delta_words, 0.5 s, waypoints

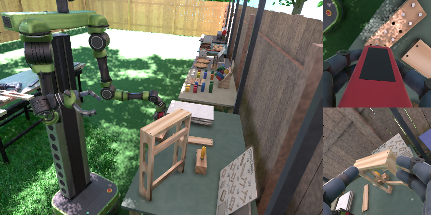R -283 471 900, 98 20 -5, -17 60 -78, 54, tips 0 -36 145, 12 35 146, -12 35 146. L 39 906 1521, -2 100 -1, 93 2 36, 35, tips 0 25 143, 12 -26 146, -12 -26 146. Base. Camera 1867, 3 46 89, 100 -6 0

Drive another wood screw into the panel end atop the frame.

R right 0 open 1t500500500i500500500m500500500 L right 9 up 71 near 9 tipaway 0 close 15t500459478i500534486m500534486 B500500500
